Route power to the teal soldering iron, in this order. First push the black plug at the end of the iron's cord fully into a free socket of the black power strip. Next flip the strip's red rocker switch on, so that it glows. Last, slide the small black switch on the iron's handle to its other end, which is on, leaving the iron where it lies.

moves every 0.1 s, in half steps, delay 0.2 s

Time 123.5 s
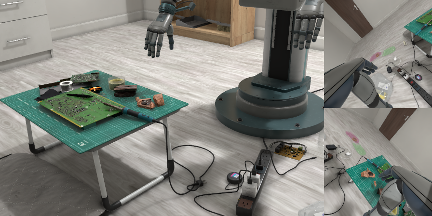C526 R499600587500600500449499414093t515490622i521603619m504605623r487605619l472601598e538485654 L606582532500600500552500586093t515510622i521397619m504395623r487394619l472398598e623471609

hold
Rm500499500
Ri498500500m500485501r500493502l500498501
Ri496500500m500461494r500464501l501481507
Ri495500500m501442477r501442485l504457503
Rm502449466r503439464l509440482
Rm502471471r504462462l509452467
Rm501490484r503484472
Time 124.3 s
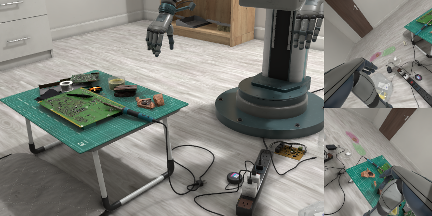C526 R499600587500600500449499414074t515490622i517603619m505555611r487558615l474570605e537485654 L606582532500600500552500586093t515510622i521397619m504395623r487394619l472398598e623471609

Rm501497493r501497491l502495487
Rr500499497l502499498
Rr500499498l501499498
Re492502507
hold
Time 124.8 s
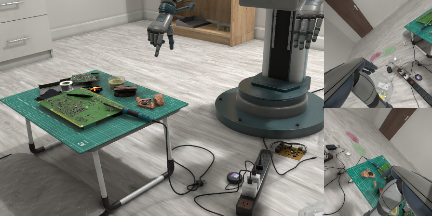C526 R499600587500600500449499414065t515490622i516603619m506536587r491532582l481534574e538485654 L606582532500600500552500586093t515510622i521397619m504395623r487394619l472398598e623471609

Rl501500498e489502509
Rr500500499
Re488504512
Rr500500499
Rr500500499e486504513
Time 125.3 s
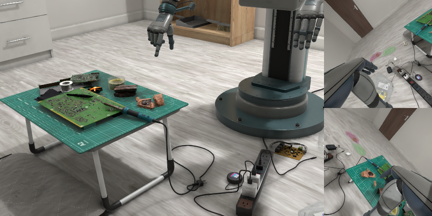C526 R499600587500600500449499414065t515490622i516603619m507536586r491531579l482533571e536485656 L606582532500600500552500586093t515510622i521397619m504395623r487394619l472398598e623471609

hold
Re483506515
Re477508520
Re476510523
Re474512527
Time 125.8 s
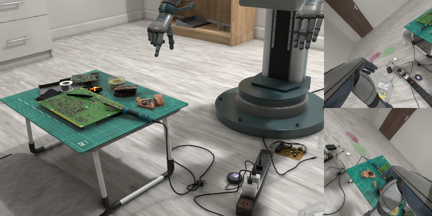C526 R499600587500600500448499414065t515490622i516603619m507536586r491531579l482533570e532486659 L606582532500600500552500586093t515510622i521397619m504395623r487394619l472398598e623471609

Re465518535
R500500500e456528544
Re450540553
Re447550556
R500500500e447560559
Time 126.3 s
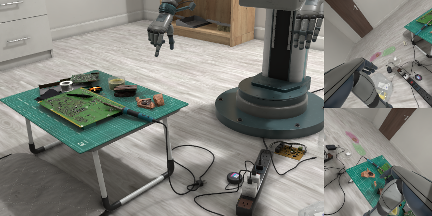C526 R499600587500600500448500414065t515490622i516603619m507536586r491531579l482533570e523491668 L606582532500600500552500586093t515510622i521397619m504395623r487394619l472398598e623471609

Re452566556
R503502494499498503500t500509500i499493502e461562541 L504500495
R513506479500490507500t500512500i499489503e482536501 L517500485
R525510460502484511500t500512500i500490503e499512463 L532502472
R538514443503478517500t500511500i500490502e509504437 L546502459
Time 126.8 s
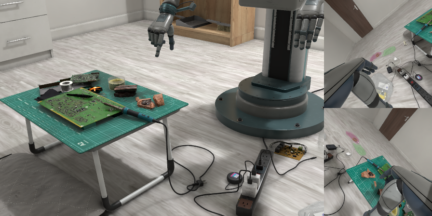C526 R500600586499600500449499414058t515495622i515600620m507536586r491531579l482533570e511506682 L607582531500600500552500586093t515510622i521397619m504395623r487394619l472398598e623471608

R544518433503472521500t500511500i500489502 L550500455
R546518429501470522500t500510500i500489501 L544500460
R549518430501472522500t500507500i500494501 L535500468
R547518431501472522500t500505500i500495500 L525500479
R547518431501472522500t500504500i500496500 L517500485
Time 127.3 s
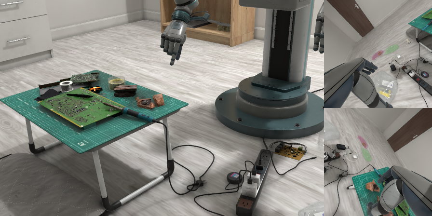C526 R510604569481598500472495404032t515512622i515582623m507536586r491531579l482533570e513508666 L618582521500600501552499586093t515510622i521397619m504395623r487394619l472398598e629471598

R546520432503472521500t500498500i500496500r500500499e531522433 L508500493
R546520432503470521500t500495500i500499500
R542518436500470521500t500502500
R539518440500472521500t500507499i500493500r500500499
R535522445501472522500t500501500i499500500
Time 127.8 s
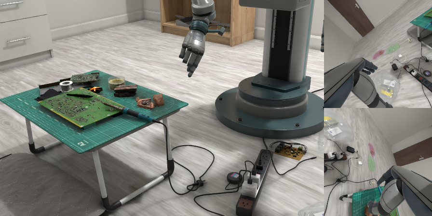C526 R522609551462592495499494400029t515512622i515578623m507536586r491531578l482533570e522513646 L621582518500600500552500586093t515510622i521397619m504395623r487394619l472398598e631471595

R531522450501472522500t500501500
R528522453501472522500i500503500
R524530454501476518500
R516550444501486509500t500501500e535560461
R509564444e537580460
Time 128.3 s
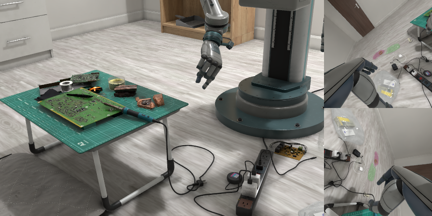C526 R530615536447583485526499403025t515517622i515577623m507536586r491531578l482533570e533518633 L621582518500600500552500586093t515510622i521397619m504395623r487394619l472398598e631471595

R497564463e526576473
R486554480498500501500e512562488
R485542490e507548496
R489530493e505536497
R494514497
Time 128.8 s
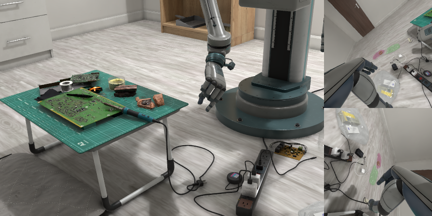C526 R530630526445582483530500405024t515517622i515577623m507536586r491531578l482533570e541536625 L621582518500600500552500586093t515510622i521397619m504395623r487394619l472398598e632471595

hold
hold
hold
hold
R500504500 L500504500
R500512500e500512500 L500510500e498508497
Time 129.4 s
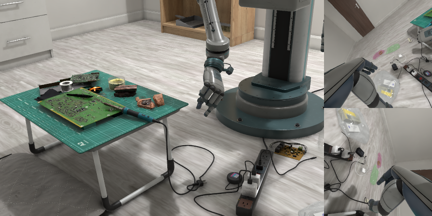C526 R529633525445582483530500405024t515517622i515577623m507536586r491531578l482533570e542540625 L621582518500600500552500586093t515510622i521397619m504395623r487394619l472398598e632471595

R500522500e500522500 L500520500e497520499
R499528498e500530500 L500530500e498530501
R499536498e500536500 L500538500e500538500
R500544500e502544499 L500546500e501542497
R500554500e502552499 L500552500e499546491
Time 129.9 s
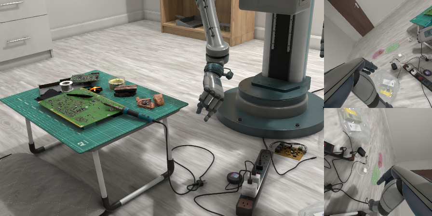C526 R529638525445582483530500404024t515517622i515577623m507536586r491531578l482533570e542545625 L621587518500600500552500586093t515510622i521397619m504395623r487394619l472398598e631475595

R500548500e502548499 L500548500e500544496
R500544500e500544500 L500544500e499542498
R500540500e500542500 L500542500e500542500
R500544500e500542500 L500542500e500542500
R500540500e500540500 L500538500e501540502
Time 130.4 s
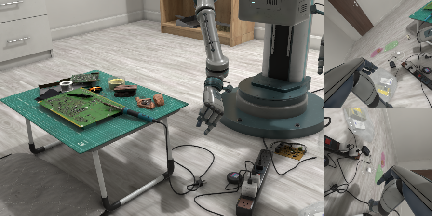C526 R529651525445582483530500405024t515517622i515577623m507536586r491531578l482533570e542557624 L621600518500600500552500586093t515510622i521397619m504395623r487394619l472398598e631487593

R500540500e500540500 L500540500e500540500
R500540500e500538500 L500540500e500540500
R500540500e500538500 L500540500e501540502
R500540500e500540500 L500540500e500542500
R500540500e498540501 L500540500e498542501
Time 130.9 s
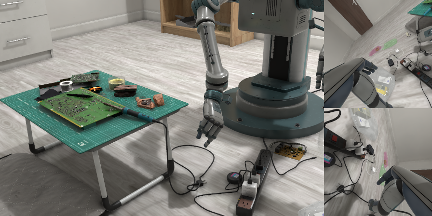C526 R529662525445582483530500405024t515517622i515577623m507536586r491531578l482533570e542568624 L621611518500600500552500586093t515510622i521397619m504395623r487394619l472398598e631498593

R500542500e500542500 L500542500e500542500
R500542500e500542500 L500542500e500542500
R500540500e500540500 L500540500e501542502
R500542500e500542500 L500542500e500542500
R500542500e500544500 L500542500e500542500
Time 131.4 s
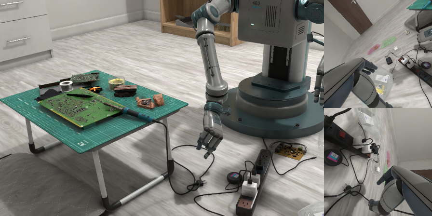C526 R529674525445582483530500405024t515517622i515577623m507536586r491531578l482533570e542580624 L621622518500600500552500586093t515510622i521397619m504395623r487394619l472398598e631509593

R501542502e500542500 L500542500e500542500
R500540500e500540500 L500540500e501542502
R500542500e500542500 L500542500e500542500
R500542500e500542500 L500542500e500542500
R500542500e500542500 L500542500e500542500
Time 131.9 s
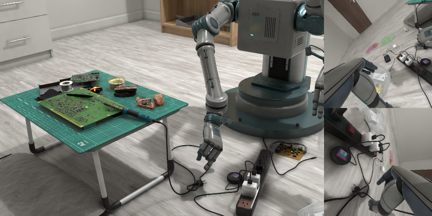C526 R529685525445582483530500405024t515517622i515577623m507536586r491531578l482533570e542591624 L621634518500600500552500586093t515510622i521397619m504395623r487394619l472398598e631521594

R500538500e498538501 L500538500e500540504
R500530500e498532501 L500530500e501538509
R500520500e498522501 L500520500e502528508
R500510500e500512500 L500510500e502514503
Re498504501
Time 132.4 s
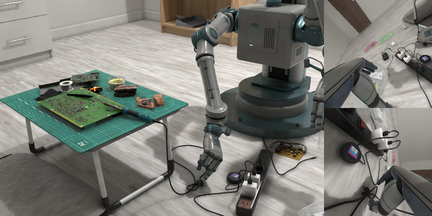C526 R529695525445582483530500405024t515517622i515577623m507536586r491531578l482533570e542601625 L621643518500600500552500586093t515510622i521397619m504395623r487394619l472398598e631532595

hold
hold
hold
hold
R496506498
R492512498
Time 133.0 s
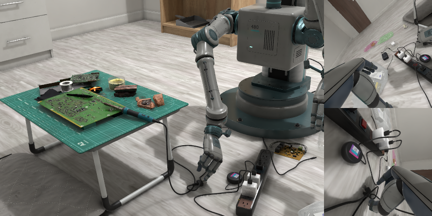C526 R529695525445582483530500405024t515517622i515577623m507536586r491531578l482533570e542603625 L621644518500600500552500586093t515510622i521397619m504395623r487394619l472398598e631533595

R489518497500502500500
R489520497
R495524499
R499524498
R500522500
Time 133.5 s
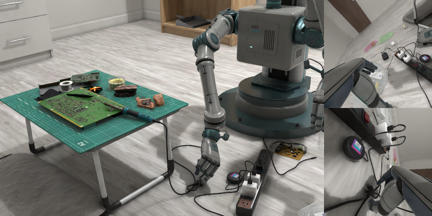C526 R527699524445582483529500404024t515517622i515577623m507536586r491531578l482533570e543607624 L621644518500600500552500586093t515510622i521397619m504395623r487394619l472398598e631534595

R500518500
R499512498
R500510500t500505500
R499506503
hold
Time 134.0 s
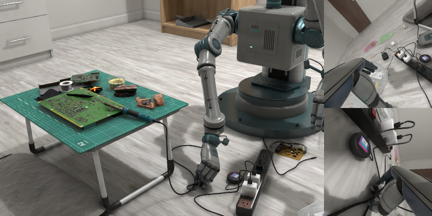C526 R527704524445582483529500404024t515517622i515577623m507536586r491531578l482533570e545612624 L621644518500600500552500586093t515510622i521397619m504395623r487394619l472398598e631534595

R497504502
hold
Rt501512500i500493500
Ri500504500
Rt501513500
Rt502503499i500493500
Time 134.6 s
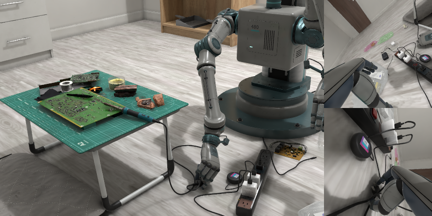C526 R527704525445582484529500404021t514520623i515576623m507536586r491531578l482533570e545612624 L621644518500600500552500586093t515510622i521397619m504395623r487394619l472398598e631534595

Rt503508497i501481498m500499499r500500498l501500499
Rt504514495i502475497m500498496r500499496l501499496
Rt504519494i503477495m500498496r500499496
Rm500498496r500499496l502499496
Rt504518494i503482495m500498496r500499496l502500496
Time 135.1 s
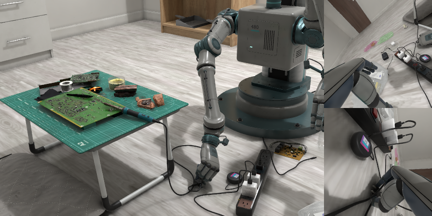C526 R527704525445582483529500404007t513528621i516565623m507535585r491531577l482532569e544612624 L621644518500600500552500586093t515510622i521397619m504395623r487394619l472398598e631534595

Rt504519494i503482495m500499496r500499496l501500496
Rm500499496r500499496l501499496
Rt503519494i502481495m500499496r500499496l500499496
R501504502502500499500m500499496r500499496l500500496
Rt503520494m500499496r500499496
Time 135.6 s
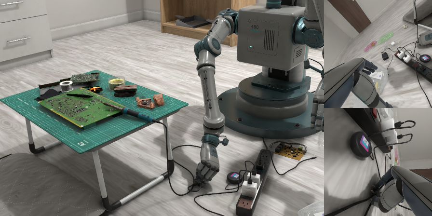C526 R526704525445582483529500404004t514528622i517563623m507533579r492529571l483531562e544612624 L621644518500600500552500586093t515510622i521397619m504395623r487394619l472398598e631534595

R500502500m500499496r500500496l500500498
hold
Rm500500497r500500497
Rt504518494i503483495m500501500r500500499l500500501
Rt503510497i501493498m500501503r500500503l500500502
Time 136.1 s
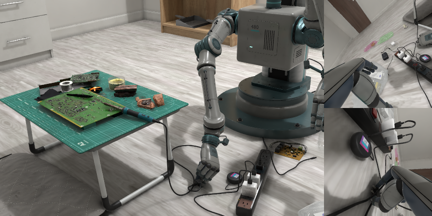C526 R527704525445582484529500404004t513528622i516563622m507531572r492528565l483531557e545612624 L621644518500600500552500586093t515510622i521397619m504395623r487394619l472398598e631534595

Rt503500499i500504500m500502509r500501506l500500508
Rt502496500i499507500m500504513r499503511l499501512
Ri499507501
Rt502495501m499503506
R500502500500496500500i500504500r500501502
R497502502500490500500i500501500l500501502
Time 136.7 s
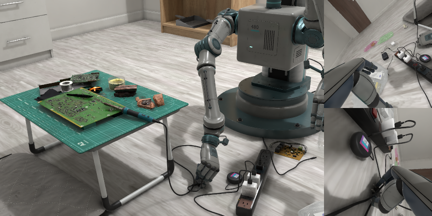C526 R527704525445582484529500404011t514527621i515570623m507536585r491531577l482531568e545612624 L621644518500600500552500586093t515510622i521397619m504395623r487394619l472398598e631534595

R495502503500486500500t503495501i500499500
R492502502500484500500i500498500
R492502502500488500500
hold
R497504502499498498500t501495502
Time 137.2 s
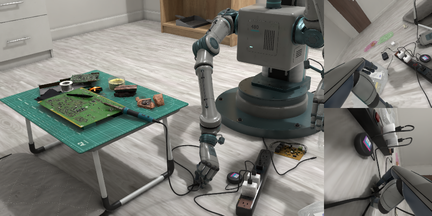C526 R526704525447582478539501408014t515525621i515571623m506537586r491532578l481532570e543611625 L621644518500600500552500586093t515510622i521397619m504395623r487394619l472398598e631534595

hold
R497504502500500500500t500509501i501492499
Rt500511500
Rt500508499
R497504499t501503499i500501500
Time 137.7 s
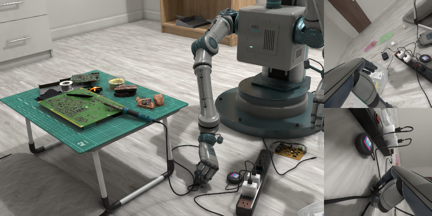C526 R526704525447582477540500408010t515527623i515567623m506537586r491532578l481532570e542611626 L621644518500600500552500586093t515510622i521397619m504395623r487394619l472398598e631534595

Rt502510497i501494499m500499499r500499498l501500499
Rt503517494i502486497m501498496r500499496l502499496
Rt503520493i502482496
Rm500498496r500499496l502499496
Rm500498496r500499496l502499496
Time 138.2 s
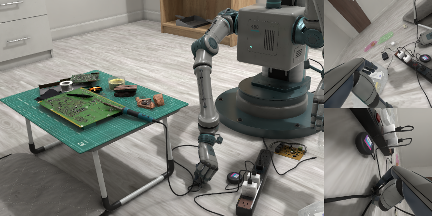C526 R526704525447582477540500408005t514530622i516566623m506535584r491531576l482532568e542611626 L621644518500600500552500586093t515510622i521397619m504395623r487394619l472398598e631534595

Rm500498496r500499496l501499496
Rm500499496r500499496l501499496
Rm500499496r500499496l501500497
Rm500499496r500499496l501500497
R505492501499502498500m500499496r500499496
R515472505501506497500m500499496r500499496l500500498
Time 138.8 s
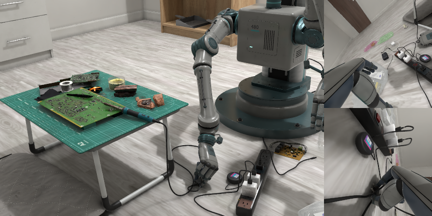C526 R526704525447582477540500408003t514531622i515565623m507533577r492529570l484530560e542611626 L621644518500600500552500586093t515510622i521397619m504395623r487394619l472398598e631534595

R528450509500512496500t502516495i502485497m500500496r500500496l500501499
R541438515499516491500t502514495i502487497r500500496l500501499
R553444520500520488500t502512496i502489498m500500497e489440504
R556460521501526486500t502514495i502488497m500500498r500500497e498454504
R559474521500530484500t502517494i502484496e509468495
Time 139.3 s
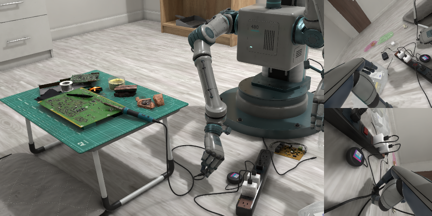C526 R533694528450584482531498405003t514531622i515566623m507532572r492528566l483531557e539601626 L621644518500600500552500586093t515510622i521397619m504395623r487394619l472398598e631534595

R562478522500532484500t502519493i502482495e512476493
R565480524500532484500t503520493i503481495
R565480524500530484500
R565482524503530485500
R565486524503530485500
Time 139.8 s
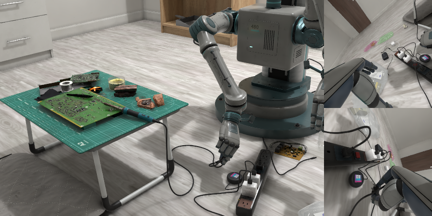C526 R550687534460591494503494400002t515531622i516566623m507532570r492528565l483531556e540592626 L621644518500600500552500586093t515510622i521397619m504395623r487394619l472398598e631533595

R571492526500530484500
R574496528499528487500
R581504531501526486500e529504486
R584510532501526486500e519522489
R577514529500522488500t502518494i502483496e518534487
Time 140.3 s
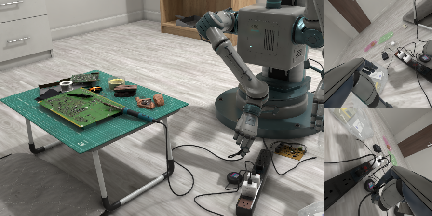C526 R570684542473596503475496403002t515531622i516566623m507532570r492528565l483531556e546588623 L621644518500600500552500586093t515510622i521397619m504395623r487394619l472398598e631533595

R563512524499518491500t502516495i502485497e512530493
R547508517500514493500t502517494i502482496e509526495
R535506512501510495500t501511496i501487497e507522496
R521504508501506497500t501510497i500491498e505514497
Rm500500501r500501498e502506499
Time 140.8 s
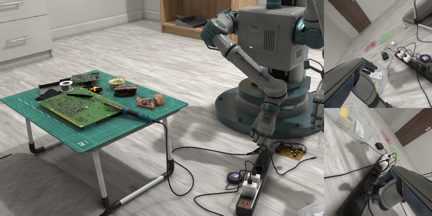C526 R587687549484598507458500409002t515531622i516566623m507532570r492528565l483531556e550595621 L621644518500600500552500586093t515510622i521397619m504395623r487394619l472398598e631534595

R503500501
Rl500500502
R500500500
hold
R500504500499500498500t501508498i501492499m500500501r499500500l501500502
R497510499497502495500t501507498i501493499m500501503r499500501l501500503
R496516498495502487500i501493499m500501505r499500503l501500504
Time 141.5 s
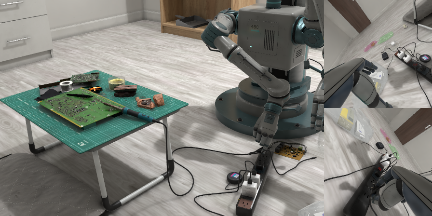C526 R589688550484598508457500410003t515531622i515567623m507532571r492529564l483531557e551596620 L621644518500600500552500586093t515510622i521397619m504395623r487394619l472398598e631533595

R496520498492502482500m500501505r500500503l501500505
R496520498488502475500t501507498
R497516499485500470500
R497512502483500466500
R495510503483500466500i501494499m500500502r499500500l500501502e441540542
